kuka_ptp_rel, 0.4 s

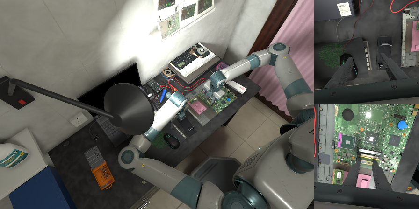R joints 82 47 -99 119 78 -80 -18, 511 -225 28, 0 0 -100, -100 -2 0, 34. L joints 78 27 -79 114 82 -99 85, 524 75 118, 0 0 -100, 0 -100 0, 80. Torso joints 639. Base. Camera 243 392 1131, 39 -27 -88, -64 -76 -5

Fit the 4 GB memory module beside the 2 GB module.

R: PTP_REL {A1 1.74, A2 -4.00, A3 0.19, A4 -4.64, A5 2.47, A6 -0.24, A7 -28.50}
R: GRIP(50.2)
L: PTP_REL {A1 -0.02, A2 -0.02, A3 -0.03, A4 0.04, A5 -0.04, A6 0.01, A7 0.06}
